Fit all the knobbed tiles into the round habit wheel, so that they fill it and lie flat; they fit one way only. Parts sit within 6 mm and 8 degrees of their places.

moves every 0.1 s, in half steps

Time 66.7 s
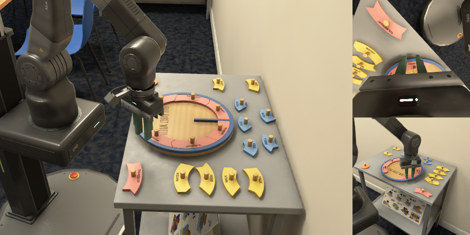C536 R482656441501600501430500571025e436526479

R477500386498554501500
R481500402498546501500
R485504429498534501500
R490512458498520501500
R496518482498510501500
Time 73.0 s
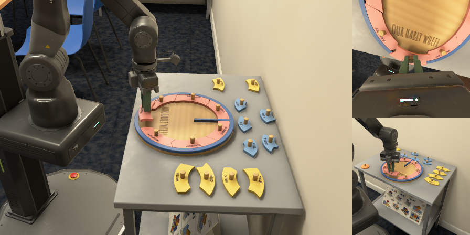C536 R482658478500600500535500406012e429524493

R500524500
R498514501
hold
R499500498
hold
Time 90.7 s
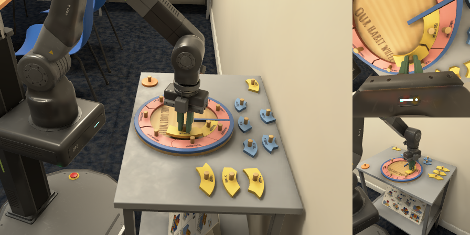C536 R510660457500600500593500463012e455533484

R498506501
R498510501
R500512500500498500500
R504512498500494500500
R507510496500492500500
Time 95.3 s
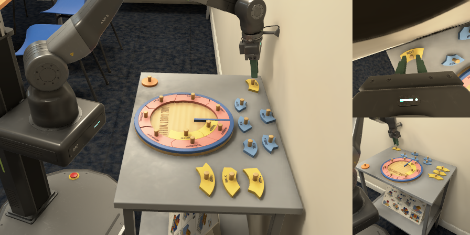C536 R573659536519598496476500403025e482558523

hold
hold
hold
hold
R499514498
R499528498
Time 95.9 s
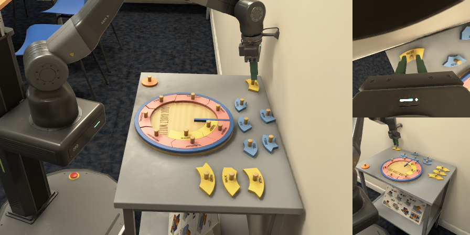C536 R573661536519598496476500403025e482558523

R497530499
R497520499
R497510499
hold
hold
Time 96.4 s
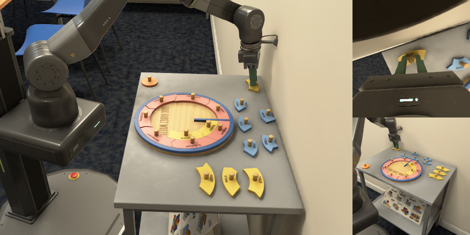C536 R573666536519598496476500403025e484561524

R497498499499500498483
hold
hold
hold
hold
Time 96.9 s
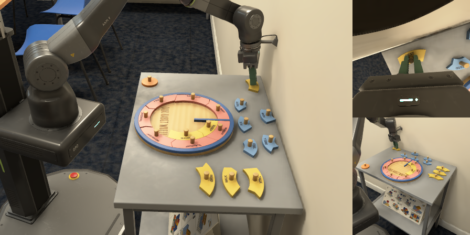C536 R573666536519598495476500403013e484560524

hold
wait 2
R499482498
R499466498
R497450499
R494446496
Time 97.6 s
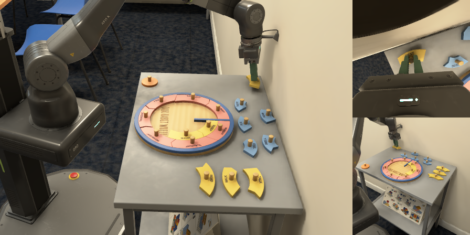C536 R573660535520598495476500403012e482558523

R484456486500496500500
R472472469500490500500
R448484445501484502500
R429492428501480502500
R418496415500476500500
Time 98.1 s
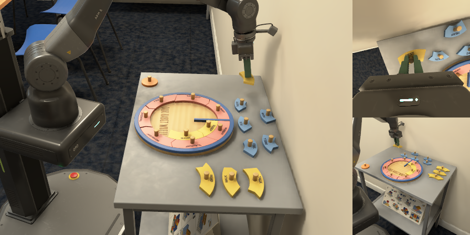C536 R563654525519598498487501401012e473547515

R415498413498474501500
R412498412498474501500
R413498409500474500500
R413498409500474500500
R415498413498474501500
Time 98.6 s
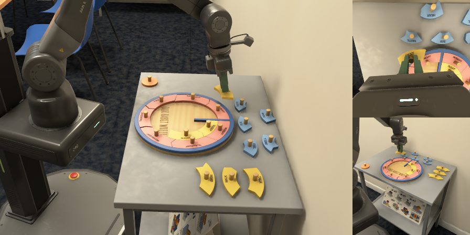C536 R543654503520598502509501400012e459535502

R426498427498478501500
R442502442501482502500
R467514465
R486526485498496501500
R494528496
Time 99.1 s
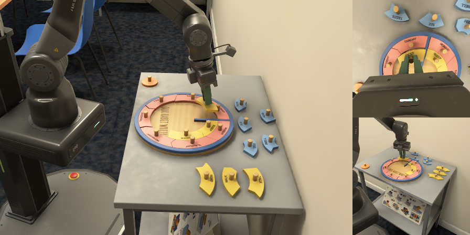C536 R528656488519598506524501403012e454532496

R497522499
hold
R500504500
hold
hold
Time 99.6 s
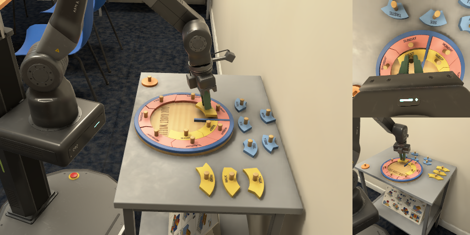C536 R528660487519598505525500403012e456533496

R497498499
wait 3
R497500499
R497504499
R498510501
R498512501
R502512499500502500500
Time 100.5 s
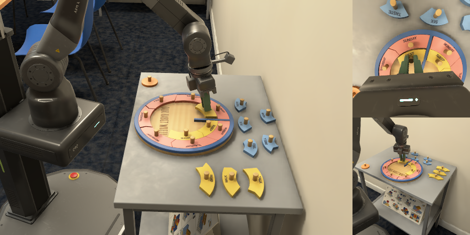C536 R528662487519598505525500403012e458534496

R504510498500504500500
R504506498500504500500
hold
hold
R499500498501500497513
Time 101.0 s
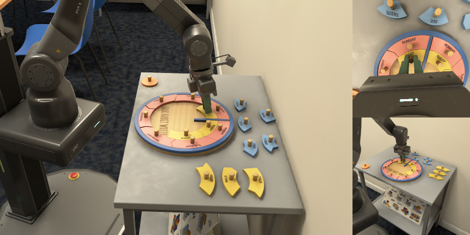C536 R529663487519598504523500403012e459535496

hold
R497500499500500500500
hold
hold
hold
R498496501
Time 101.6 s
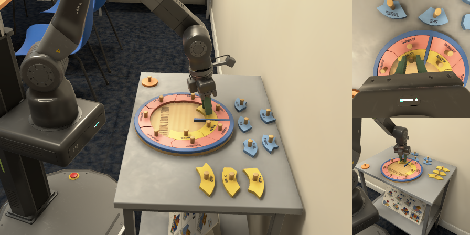C536 R529664487519598505523500403025e459535496

R498484501
R499470498
R500462496
R502462490500502500500
R507474474499506503500
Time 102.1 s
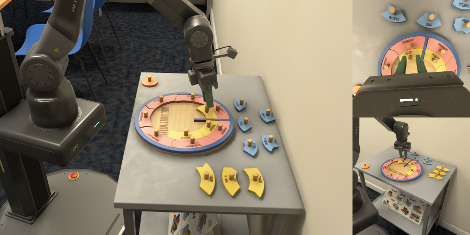C536 R529656486519598504522500402025e454532495

R515490454500512504500
R524500430500516504500
R529500410499520507500
R535498398497524508500
R536500396499524507500
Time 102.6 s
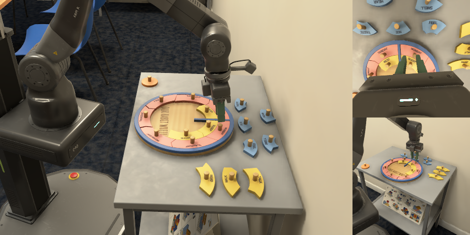C536 R537655464513599501504500400025e462536488

R536500396500524509500
R536498396500524509500
R536498396499524507500
R536498396499524507500
R536500396500524509500
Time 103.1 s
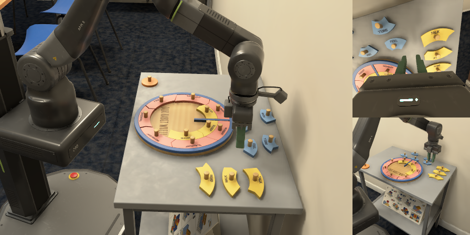C536 R548655436505600499482500402025e474546474

R534500401502524508500
R529500414501520506500
R522500431500516504500
R515506457501512502500
R507514479
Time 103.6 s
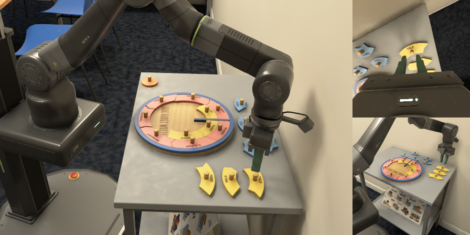C536 R554656418500600500467500406025e483558463

R503520492
R501520497498500501500
R498512501
R499504503
hold
hold
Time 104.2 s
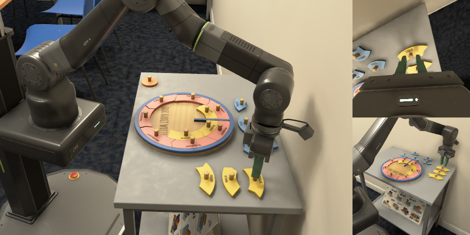C536 R555660417499600500466500406025e485561462

hold
R498514501
R498530501
R499532503
R499522503
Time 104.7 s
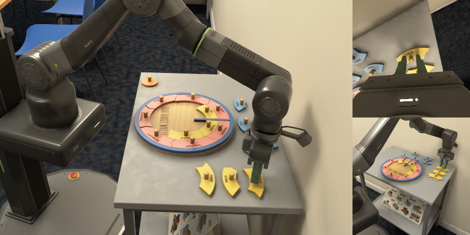C536 R555666417499600500466500406025e486563461

R496510502
hold
hold
R500498500500500500483
hold
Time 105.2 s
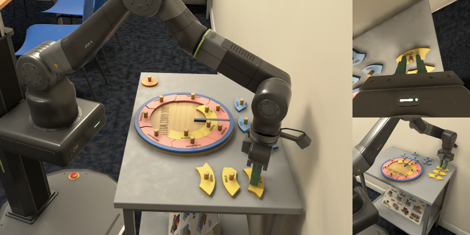C536 R554667417499600500466500406025e487563461

R498500501
hold
hold
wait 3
R498482501
R498462501
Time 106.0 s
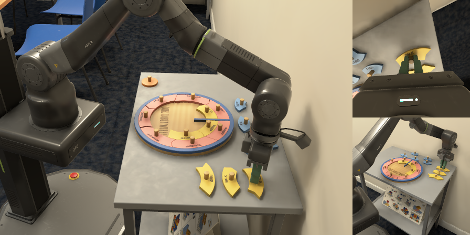C536 R554666417499600500466500406012e486563461

R498446501
R497444504500498500500
R494456514500492500500
R484474530500484500500
R469488555500472500500
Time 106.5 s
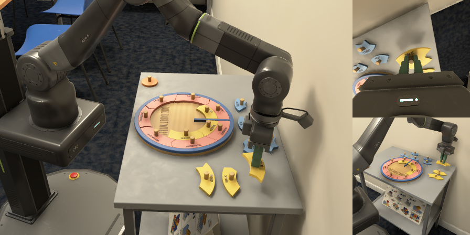C536 R553654420499600500472500404012e482556464

R456496578500458500500
R446498598500446500500
R439498611500438500500
R436498614500436500500
R436498614501436502500
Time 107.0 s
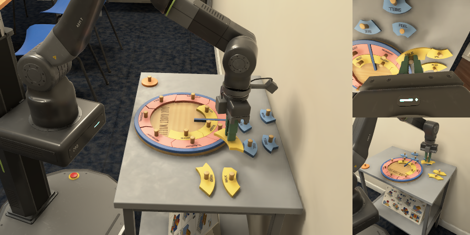C536 R540654443500600499516499401012e469542478

R438498613503436501500
R436498614503436501500
R436498614500436500500
R438498613500438500500
R439498611501440502500
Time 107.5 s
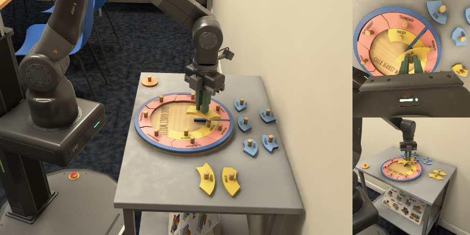C536 R523654473500600499569499428012e455533493

R443498602503442501500
R454498583503454501500
R467502559502468499500
R481514534500482500500
R492524515500492500500
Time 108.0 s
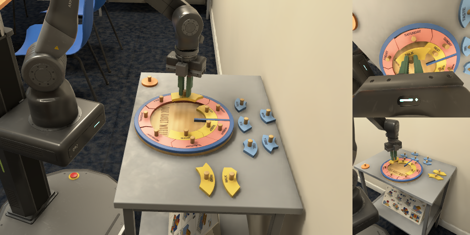C536 R511655496500600499593500464012e447529500

R497528504
R497522499
R499512498
hold
hold
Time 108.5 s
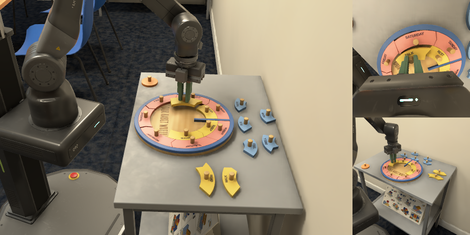C536 R510660496500600500594500465012e451531501

hold
R500502500
R500506500
R500510500
R500512500
R504512504500506500500
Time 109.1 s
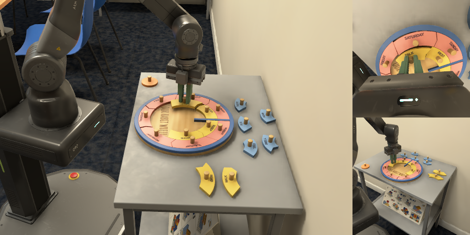C536 R511662496500600500594500465012e453532501

R508510507500510500500
R505506506500508500500
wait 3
R500500500500500500513
hold
hold
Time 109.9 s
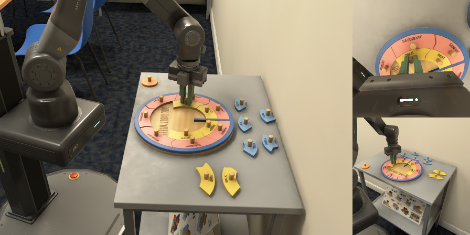C536 R512664498500600499592500460012e455533502

hold
hold
R497498499
R497492499
R497478499
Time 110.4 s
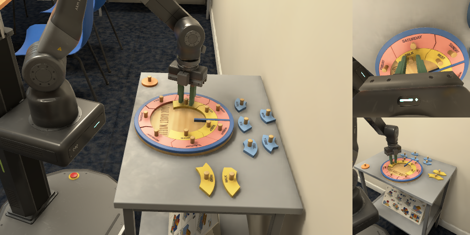C536 R512663498500600499592500460025e454533502

R498466496
R499460494502504499500
R502466477502514499500
R507482450500528500500
R509496420500544500500
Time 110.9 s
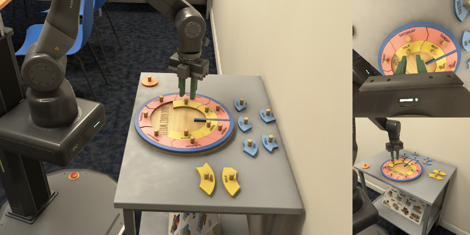C536 R513656494500600500588500453025e449530499

R513500391500562500500
R516500374500572500500
R516500370498574501500
R515500368498576501500
R517498367497576499500
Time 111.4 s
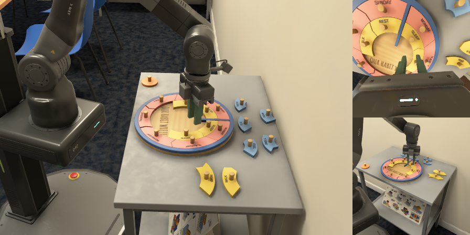C536 R518656460500600501540501408025e456533485

R516498365498576501500
R517498367500576500500
R516500374499574498500
R513500386497566499500
R510502408498552501500
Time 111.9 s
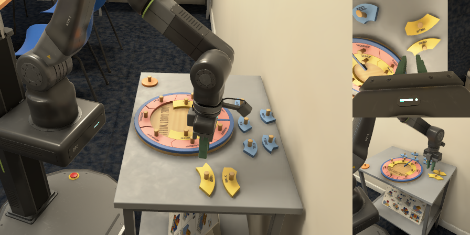C536 R522656426500600501473501404025e463540468

R507508441498534501500
R504514471497518499500
R501518493
R498518501
R498510501500500500500
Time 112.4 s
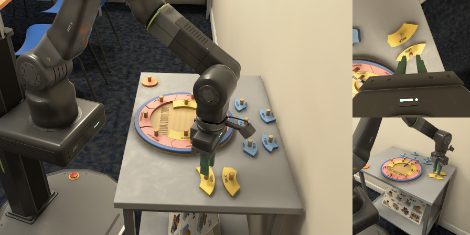C536 R524659417500600500457500410025e467544463

hold
hold
hold
hold
R499516503
R499530503
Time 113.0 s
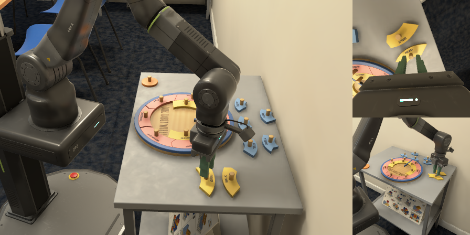C536 R524661417500600500457500410025e468545463

R498532501
R498522501
R498510501
hold
R498498501
R498498501500500500483
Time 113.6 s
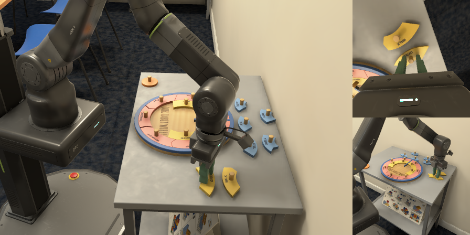C536 R524667417500600500457500410025e470547462

hold
hold
hold
hold
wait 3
R498482501
